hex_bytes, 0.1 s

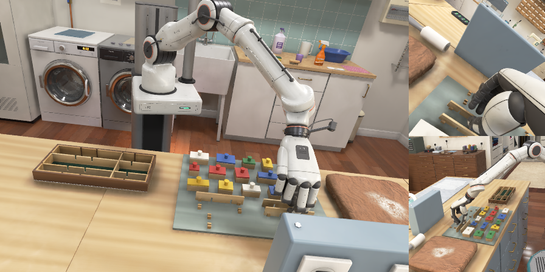R 319 524 611, 0 100 -1, -1 -1 -100, 13, tips 21 49 176, 34 83 178, 9 83 177, -14 57 94, -30 56 85. Base. Camera 579, 6 48 88, 99 -12 0

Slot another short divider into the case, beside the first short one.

8027FE829800800800E80800800800800800800800800800800800800800800800800800800
